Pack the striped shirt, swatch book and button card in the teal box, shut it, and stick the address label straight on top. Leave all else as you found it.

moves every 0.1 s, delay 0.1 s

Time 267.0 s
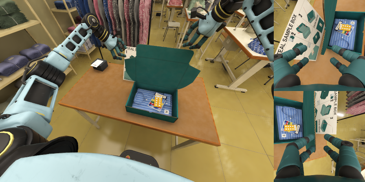C552 R564551367480587545523459588023t519480631i519520631m481520631r481481631e596540278 L479578388561577515500519402056t519536618i519464618m481464618r481536619e415558313 E514552

Lt500522512i500478512m500478512r500522512
Lt500522508i500476508m500476508r500524508
Li500484504m500483504
Lt500508501i500490501m500490501r500510501
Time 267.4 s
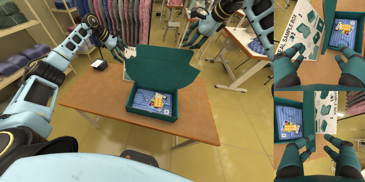C552 R564551367480587545523459588023t519480631i519520631m481520631r481481631e596540278 L479578388561577515500519402098t519558631i519444630m481444630r481556630e415558313 E514552

Lt500504500r500504500
hold
R501500498 Lt500493500i500508500m500508500r500492500
R501502498498500501500 L500501498t500488500i500512500m500512500r500488500
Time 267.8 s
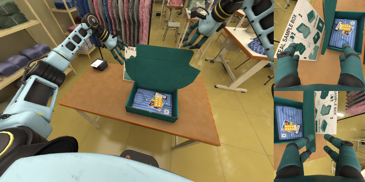C552 R564551367480587545523459588023t519480631i519520631m481520631r481481631e596540278 L479578388561577515500519402112t519566631i519434631m481434631r481566631e415558313 E514552

R501506499495500502500 L500503498t500489500i500512500m500512500r500488500
R501512499490500503500 L500505498t500490500i500511500m500511500r500489500
R501517499488500503500 L500505499t500489500i500511500m500511500r500489500
R502521499490500502500 L500505499t500489500i500511500m500511500r500489500
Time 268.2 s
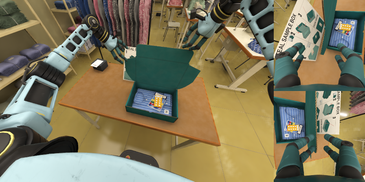C552 R564554367478589539524466591023t519480631i519520631m481520631r481481631e594540279 L479580388561577515500519402088t519552632i519448631m481448631r481552631e415559313 E514552

R501523499493500501500 L500505499t500490500i500511500m500511500r500489500
R501521498 L500505498t500489500i500511500m500511500r500489500
R501517498 L500504498t500489500i500511500m500511500r500489500
R501510497 Lt500489500i500511500m500511500r500489500
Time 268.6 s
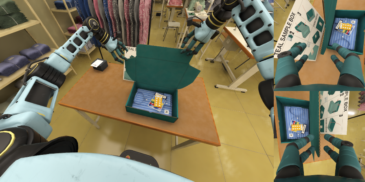C552 R564561367476592531524474594023t519480631i519520631m481520631r481481631e591541280 L479582388561577515500519402062t519538632i519461632m481461631r481539632e415559312 E514552

Lt500488500i500512500m500512500r500488500
R500501498 Lt500488500i500512500m500512500r500488500
Lt500494499i500512499m500511499r500488499
Lt500494499i500506499m500506499r500494499
